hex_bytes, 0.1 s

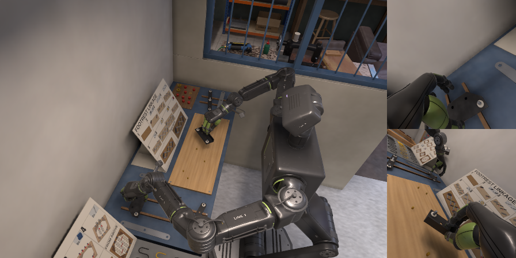R 123 1052 1017, -28 94 -17, -83 -33 -45, 0, tips 15 41 124, 24 54 125, 7 54 126, -10 43 56, -22 41 51. L -208 1090 635, 1 100 0, 97 -1 -26, 67, tips 15 -6 124, 24 -88 125, 6 -88 125, -10 -40 66, -22 -39 60. Base. Camera 1950, 3 71 70, 100 -4 0

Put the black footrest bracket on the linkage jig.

7EF7EF7F8800800800FFF8008008008008008008008008008008008008008008008008008008008008004BC800800800800800800800800800800800800800800800800800800
